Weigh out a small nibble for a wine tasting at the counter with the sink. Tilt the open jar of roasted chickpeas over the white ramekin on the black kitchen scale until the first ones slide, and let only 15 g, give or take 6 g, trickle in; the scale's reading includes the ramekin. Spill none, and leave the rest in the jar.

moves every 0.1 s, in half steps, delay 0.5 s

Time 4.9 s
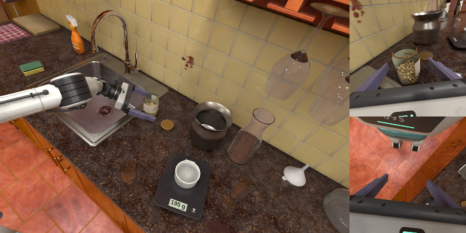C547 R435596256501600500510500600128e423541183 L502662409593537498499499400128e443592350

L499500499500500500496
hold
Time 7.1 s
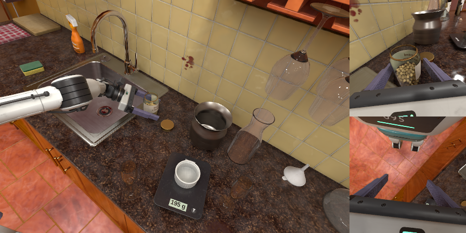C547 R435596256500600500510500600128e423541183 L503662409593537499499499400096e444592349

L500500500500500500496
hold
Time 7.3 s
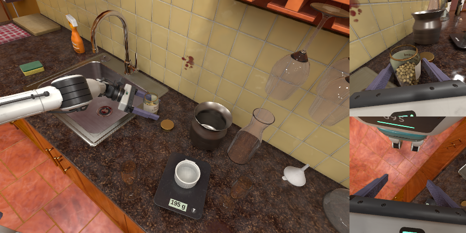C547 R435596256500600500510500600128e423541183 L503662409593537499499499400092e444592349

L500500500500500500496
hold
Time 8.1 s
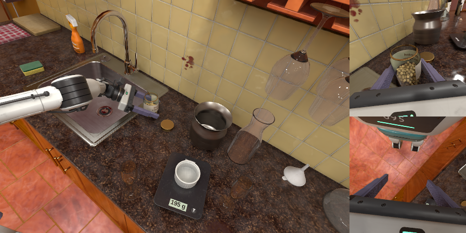C547 R435596256500600500510500600128e423541183 L503662409593537499499499400076e444592349

L500500500500500500496
hold
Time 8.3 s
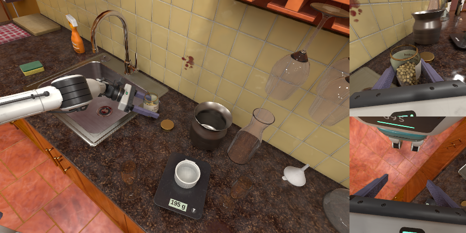C547 R435596256500600500510500600128e423541183 L503662409593537499499499400072e444592349

L500496500
L500488500
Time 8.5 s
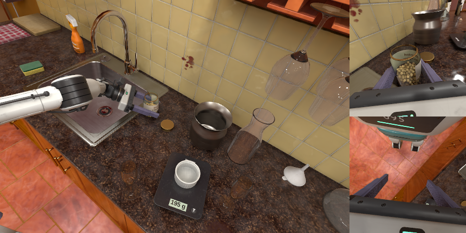C547 R435596256500600500510500600128e423541183 L503662409593537499499499400070e444592349

L503470497
L506450495
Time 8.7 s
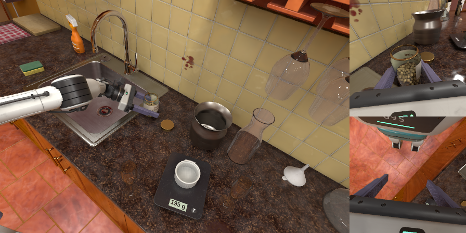C547 R435596256500600500510500600128e423541183 L503662409593537499499499400070e444592349

L516442482491504502500
L531444463479506506500
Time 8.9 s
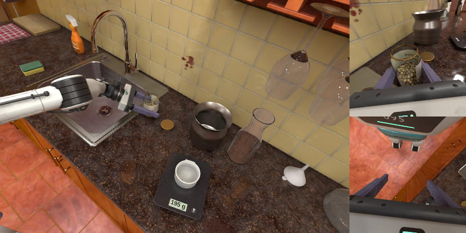C547 R435596256500600500510500600128e423541183 L503662409593537499499499400070e444592349

L543452447473508509500
L547462435470510511500
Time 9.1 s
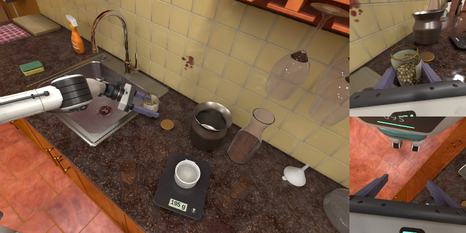C547 R435596256500600500510500600128e423541183 L503661409593538499499499400070e444590348

L545472428468512510500
L544476421468514510500
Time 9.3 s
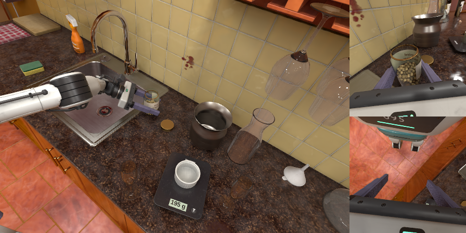C547 R435596256500600500510500600128e423541183 L504653407592538497498497400070e445586347

L542480415471514513500
L536484410474514513500
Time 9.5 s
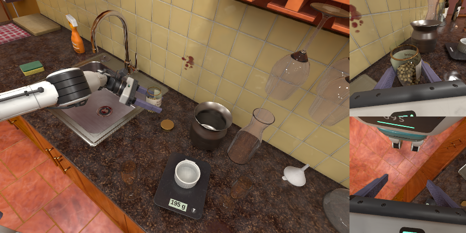C547 R435596256500600500510500600128e423541183 L508649403591540492496489401070e446581344

L531488406474512510500
L526490408475512512500
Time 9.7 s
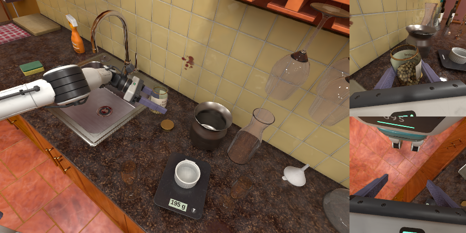C547 R435596256500600500510500600128e423541183 L513645395589543483493477403070e446579341

L519492406477514513500
L515494402477514513500
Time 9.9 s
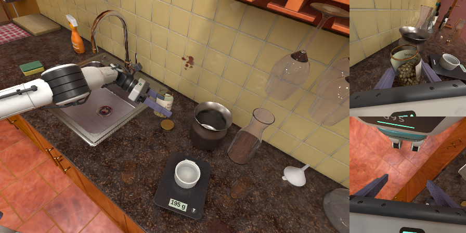C547 R435596256500600500510500600128e423541183 L518643386586544473489465407070e447577339

L511496403477512513500
L505498403477512513500
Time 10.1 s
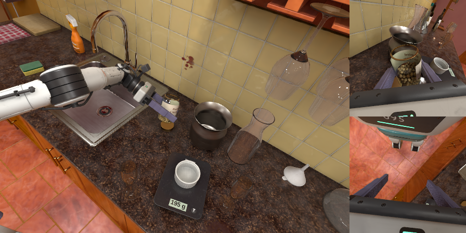C547 R435596256500600500510500600128e423541183 L522642376582545465486455412070e448576335

L501498404478514515500
L497496402477514516500
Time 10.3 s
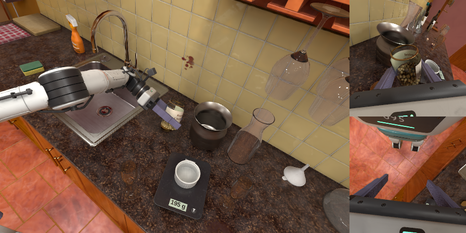C547 R435596256500600500510500600128e423541183 L525641366578545457485446417070e449575332

L494496402478512517500e503488473
L491496405478510517500e503490470
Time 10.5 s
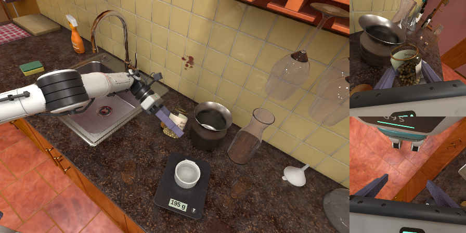C547 R435596256500600500510500600128e423541183 L527641352572544447484436425070e450575328

L488496413478510517500
L486500429481510515500e505510471
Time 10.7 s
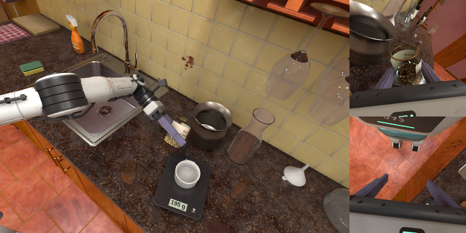C547 R435596256500600500510500600128e423541183 L527641341567543440484429431070e451574324

L489500450487508512500e507516472
L493500469491504508500
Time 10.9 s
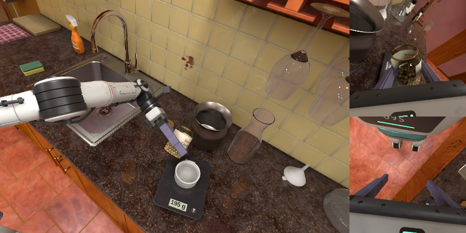C547 R435596256500600500510500600128e423541183 L527641333563542434485424437070e451573321

L498498483494502505500
hold
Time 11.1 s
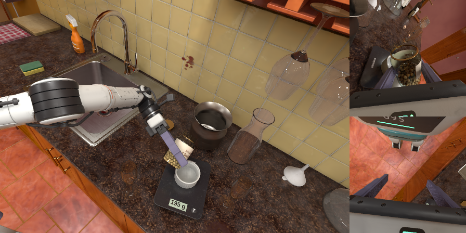C547 R435596256500600500510500600128e423541183 L526640323558540429488418444070e452573318

L499500501500500500500
hold
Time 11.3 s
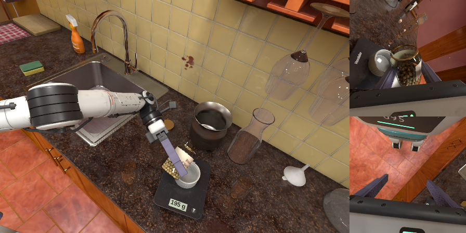C547 R435596256500600500510500600128e423541183 L525640315553538424491414450070e452574314

hold
hold
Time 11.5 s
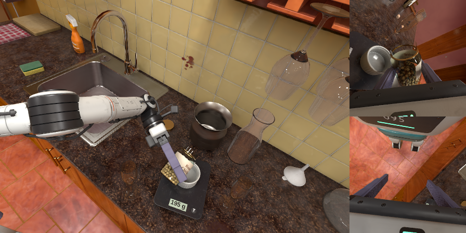C547 R435596256500600500510500600128e423541183 L524640312551537423493412453070e453575313

hold
L500498500
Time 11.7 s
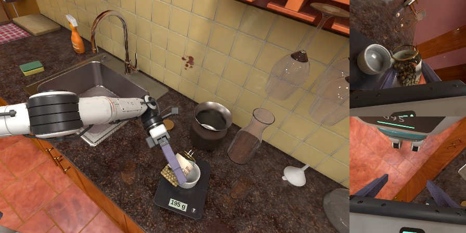C547 R435596256500600500510500600128e423541183 L524641312550537422494412454070e453575314

hold
L499498496499500501500
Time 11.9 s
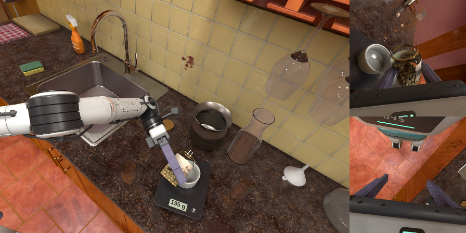C547 R435596256500600500510500600128e423541183 L524641312551537422493412453070e453575314

L498500489496502504500
L494504479491502508500
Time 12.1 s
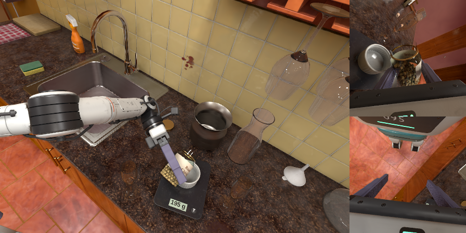C547 R435596256500600500510500600128e423541183 L524641312551537422493412453070e453575314

L491510467485504514500
L489514464481504518500
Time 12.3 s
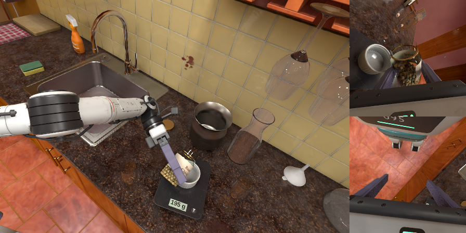C547 R435596256500600500510500600128e423541183 L524641312551537422493412453070e453575314

L490514474476502522500
L492510488474502524500
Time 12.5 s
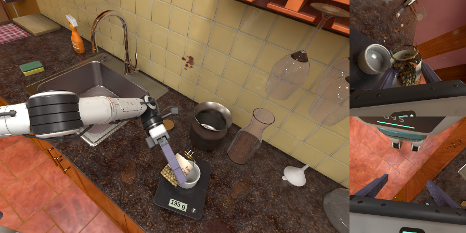C547 R435596256500600500510500600128e423541183 L524641311550537421494411455070e453575313

L496500498474502524500
L500490503475500526500
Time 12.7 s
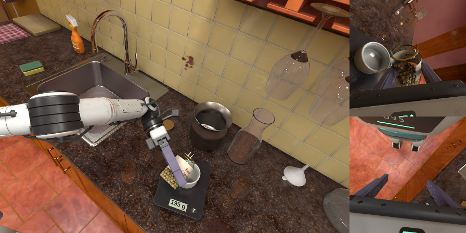C547 R435596256500600500510500600128e423541183 L523641309548536420497409458070e453576313

L504482504475498526500e502526523
L505478506474500524500e499530520
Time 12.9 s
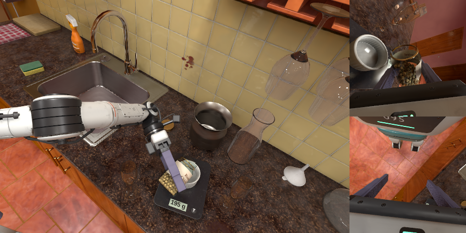C547 R435596256500600500510500600128e423541183 L522643305544532416503406466070e453579315

L507478507474500524500e499530525
L508478509474498524500e499528523
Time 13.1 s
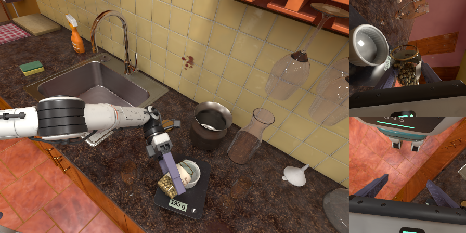C547 R435596256500600500510500600128e423541183 L522644304540527413512404476070e454582318

Re499498499 L508478509474498524500e498532521
Le500518511
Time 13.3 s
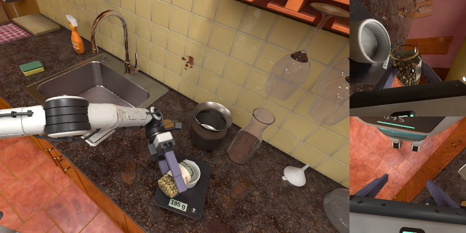C547 R435596256501600500510500600128e423541183 L522642304538521410525404488070e454585321

L497504497509500492500
L492516491524500478500
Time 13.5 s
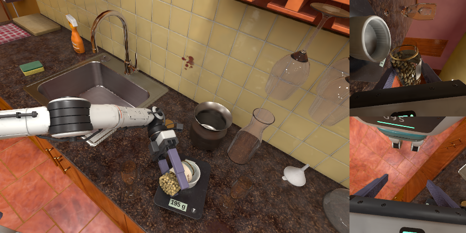C547 R435596256500600500510500600128e423541183 L523641305536516408531405495070e453589324

L491520490528500474500
L492520491528500474500
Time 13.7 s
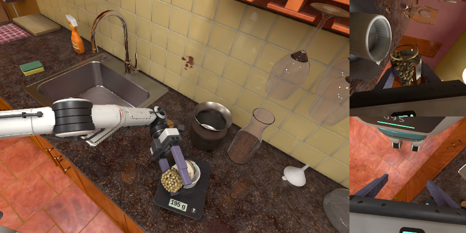C547 R435596256501600500510500600128e423541183 L523638306535510407540409505070e453592326

L495518494525502477500
L496510496518502484500
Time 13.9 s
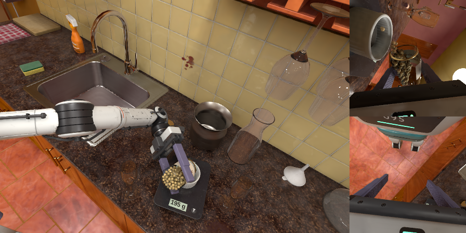C547 R435596256500600500510500600128e423541183 L524638307535508407543410508070e453591325

L497504500
hold
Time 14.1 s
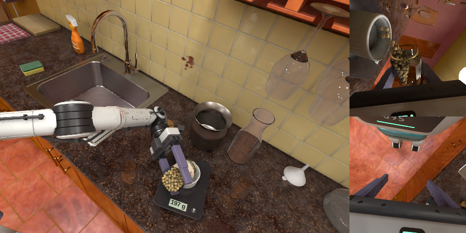C547 R435596256500600500510500600128e423541183 L523640305537516408532405496070e454589321

hold
hold
